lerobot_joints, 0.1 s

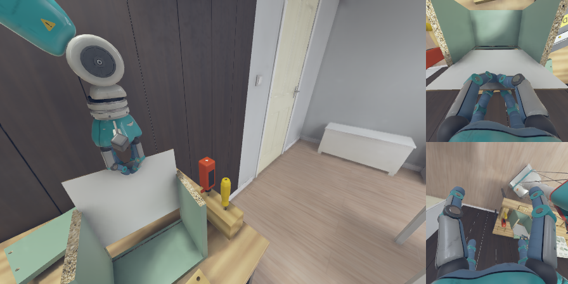R joints 5 147 6 82 -33 104 92, 308 -455 729, 0 0 -100, 0 100 0, 126, tips 0 -73 123, 72 0 123, 0 72 123, -72 0 123. L joints 109 25 -125 86 -59 45 -142, 474 94 288, 3 2 -100, -91 42 -2, 1, tips 0 7 122, 8 0 122, 0 -7 122, -7 0 122. Torso joints 645. Base. Head -15 26. Camera 165 -24 490, 87 -23 -45, -26 -97 0
{"right_j1.pos": 4.9, "right_j2.pos": 146.8, "right_j3.pos": 6.2, "right_j4.pos": 82.3, "right_j5.pos": -33.5, "right_j6.pos": 104.4, "right_j7.pos": 92.3, "right_grip.pos": 100, "right_thumb_x.pos": 0.0, "right_thumb_y.pos": -72.6, "right_thumb_z.pos": 123.2, "right_index_x.pos": 72.4, "right_index_y.pos": 0.0, "right_index_z.pos": 123.3, "right_middle_x.pos": 0.0, "right_middle_y.pos": 72.4, "right_middle_z.pos": 123.3, "right_ring_x.pos": -72.5, "right_ring_y.pos": 0.0, "right_ring_z.pos": 123.2, "left_j1.pos": 108.8, "left_j2.pos": 24.7, "left_j3.pos": -125.5, "left_j4.pos": 86.2, "left_j5.pos": -59.2, "left_j6.pos": 45.1, "left_j7.pos": -142.0, "left_grip.pos": 1, "left_thumb_x.pos": 0.0, "left_thumb_y.pos": 6.7, "left_thumb_z.pos": 121.8, "left_index_x.pos": 7.6, "left_index_y.pos": 0.0, "left_index_z.pos": 121.5, "left_middle_x.pos": 0.0, "left_middle_y.pos": -7.4, "left_middle_z.pos": 122.2, "left_ring_x.pos": -7.2, "left_ring_y.pos": 0.0, "left_ring_z.pos": 122.5, "t1.pos": 644.7, "forward.pos": 0.0, "left.pos": 0.0, "turn_left.pos": 0.0, "pan.pos": -14.9, "tilt.pos": 26.4}

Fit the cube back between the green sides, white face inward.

{"right_j1.pos": 4.9, "right_j2.pos": 146.8, "right_j3.pos": 6.2, "right_j4.pos": 82.3, "right_j5.pos": -33.5, "right_j6.pos": 104.4, "right_j7.pos": 92.3, "right_grip.pos": 100, "right_thumb_x.pos": 0.0, "right_thumb_y.pos": -72.5, "right_thumb_z.pos": 123.2, "right_index_x.pos": 72.3, "right_index_y.pos": 0.0, "right_index_z.pos": 123.3, "right_middle_x.pos": 0.0, "right_middle_y.pos": 72.3, "right_middle_z.pos": 123.3, "right_ring_x.pos": -72.3, "right_ring_y.pos": 0.0, "right_ring_z.pos": 123.3, "left_j1.pos": 105.2, "left_j2.pos": 22.4, "left_j3.pos": -126.6, "left_j4.pos": 84.0, "left_j5.pos": -61.4, "left_j6.pos": 42.7, "left_j7.pos": -141.0, "left_grip.pos": 0, "left_thumb_x.pos": 0.0, "left_thumb_y.pos": -14.3, "left_thumb_z.pos": 106.6, "left_index_x.pos": -26.3, "left_index_y.pos": 3.0, "left_index_z.pos": 84.6, "left_middle_x.pos": 0.0, "left_middle_y.pos": 19.6, "left_middle_z.pos": 102.1, "left_ring_x.pos": 24.8, "left_ring_y.pos": 4.0, "left_ring_z.pos": 94.4, "t1.pos": 644.7, "forward.pos": 0.0, "left.pos": 0.0, "turn_left.pos": 0.0, "pan.pos": -14.9, "tilt.pos": 26.4}
